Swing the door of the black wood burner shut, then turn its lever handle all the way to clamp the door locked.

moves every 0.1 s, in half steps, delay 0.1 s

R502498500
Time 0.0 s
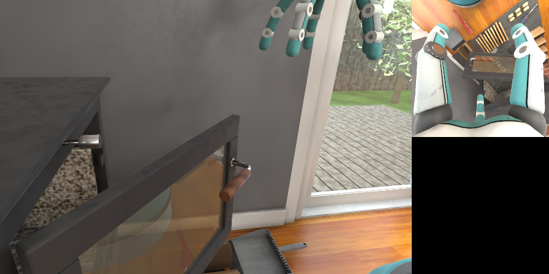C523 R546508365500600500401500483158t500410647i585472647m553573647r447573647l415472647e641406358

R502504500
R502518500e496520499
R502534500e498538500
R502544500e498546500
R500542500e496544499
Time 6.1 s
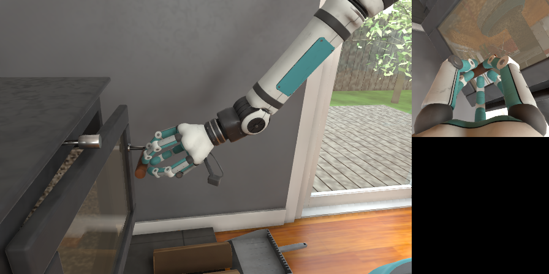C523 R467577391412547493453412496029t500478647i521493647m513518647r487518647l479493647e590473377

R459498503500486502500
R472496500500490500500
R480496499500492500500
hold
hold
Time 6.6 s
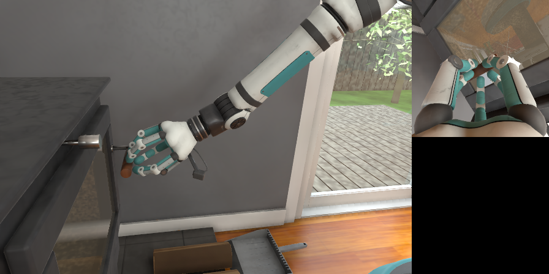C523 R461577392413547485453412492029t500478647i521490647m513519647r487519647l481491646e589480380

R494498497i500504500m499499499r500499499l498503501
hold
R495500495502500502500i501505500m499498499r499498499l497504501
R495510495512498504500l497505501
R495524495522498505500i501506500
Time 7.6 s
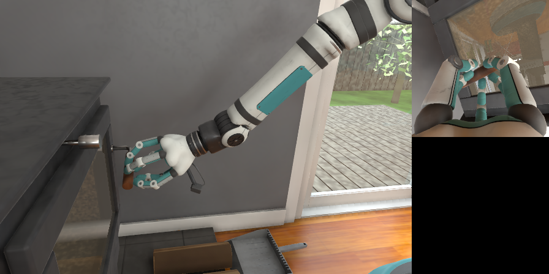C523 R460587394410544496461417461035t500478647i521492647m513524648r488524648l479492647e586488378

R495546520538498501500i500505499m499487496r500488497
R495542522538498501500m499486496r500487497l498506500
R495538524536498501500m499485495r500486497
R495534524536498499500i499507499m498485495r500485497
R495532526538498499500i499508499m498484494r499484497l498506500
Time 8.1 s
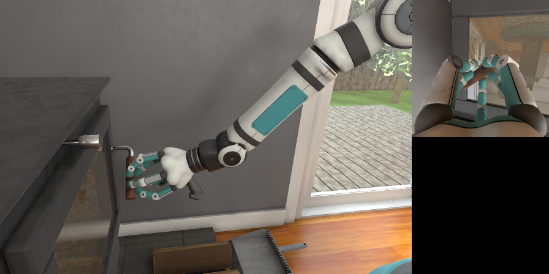C523 R458595400408539510466436431034t500478647i521491647m514522648r489524648l479492647e585497377

R494530530538498499500m498483493r499484496
R494528531536498499500i499509498r499483496
R494524533536500499500i499510498m497482493r499482495l499507500
R493522535538500499500m497482492r499481495
R493520535538500499500i499511498m497481492
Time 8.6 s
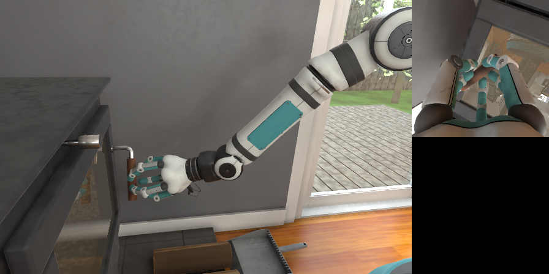C523 R457600407407532520469464412033t500478647i521490647m514521648r489523648l478492647e585507377

R493516537536502499500i499512497m497481491r498480494l499508499
R493512539536502499500m496481491r498479493
R491508541536502501500r498478493
R491504541536502501500i500512498m496481491r498477492l501509499
R493502537532502500500i500513498
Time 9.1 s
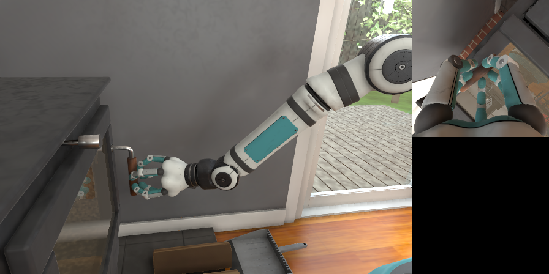C523 R456602415407522528470494405031t500478647i519492646m513518646r486522648l476491648e587517378

R492500529520504499500i501513498m496482491r498476491l502510498
Ri502512499r500476490l504511498
R491496523r501475490l505512497
R493496525i502510500r502475489l505513497
Rm499480492r502474489l506513497
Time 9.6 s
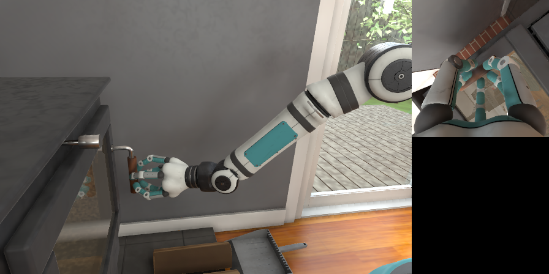C523 R456602415407521528471500404032t500478647i520495645m512520646r485522649l476491648e587519378

R495496524i502508501r502473488l506513496
R508492515i503508501m499479491r503472487l507513496
R526488503500506498500t500498500i505507501m500480491r502473487l505513495
R551478496499504496500t500495500i508504501m502484492r500475487l501512495
R570470489497504492500t500492500i507494500m507508502r498478487l495510496
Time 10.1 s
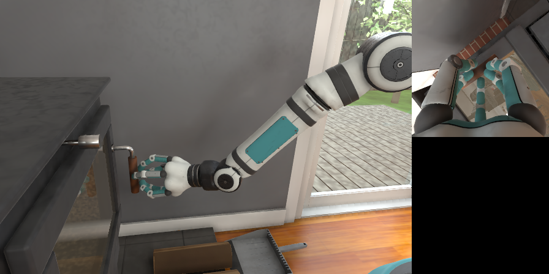C523 R464599415408524530470500405020t500475647i527501647m513503639r486506641l477498645e585509379

R577464484496504487500t500490500i507490500m508522507r494507500l488497501
R581464478496502483500t500489500i509489500m508525507r491523507l489491501
R583460482494500481500t500489500i510491500m507521504r490528509l489488502
R582460488494500481500t500489500i511494500m507515502r492523505l488490501
R571464495496502483500t500489500i511495500m507512501r493517502l488494501
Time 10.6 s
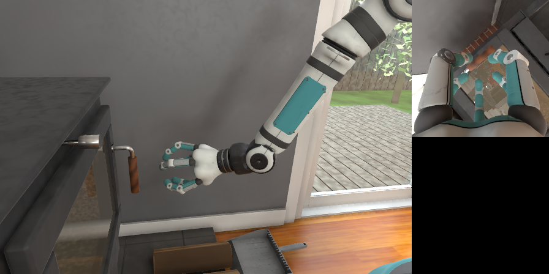C523 R482591410412538528469500405062t500460647i538488647m523531647r477529646l463489647e588480379

R555472497496502485500t500489500i511496500m507510500r493513500l488495500
R534482500497500490500t500489500i511496500m508510500r493511500l489496500
Rt500489500i512496500m507510500r493510500l489496500
Rt500488500i512496500m507510500r493510500l489496500
R502498498t500489500i511496500m507510500r493510500l489496500
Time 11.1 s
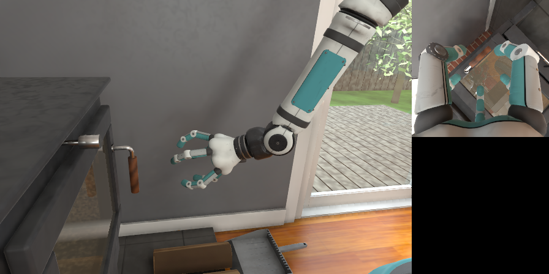C523 R490588410415545528469500405099t500442647i555482647m533546647r466546647l446482647e591471379

hold
Rm503504499
hold
R502496500
R502494500
hold
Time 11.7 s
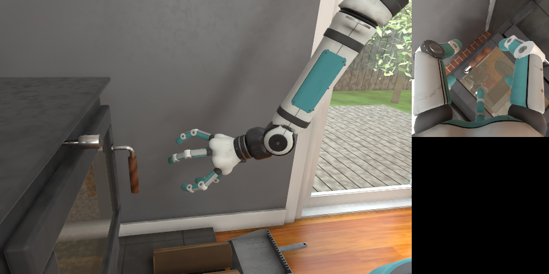C523 R490587410415545528469500405115t500435647i562480647m538553646r462553647l438480647e592470379

R502498498
hold
hold
hold
hold
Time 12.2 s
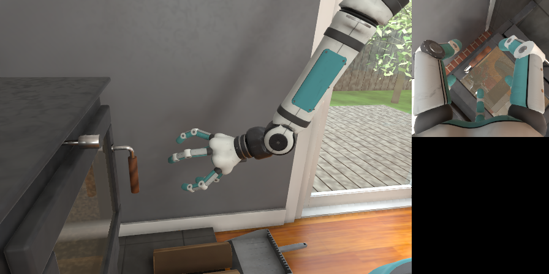C523 R490587410415545528469500405115t500435647i562480647m538553646r462553647l438480647e592470379

hold
hold
hold
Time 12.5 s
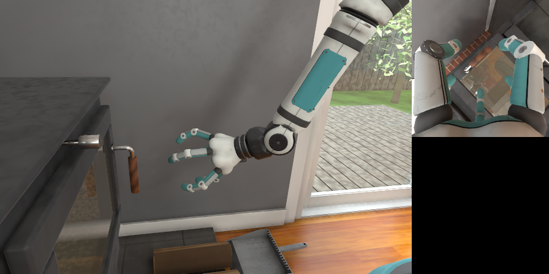C523 R490587410415545528469500405115t500435647i562480647m538553646r462553647l438480647e592470379

hold
hold
hold
hold
hold
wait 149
done
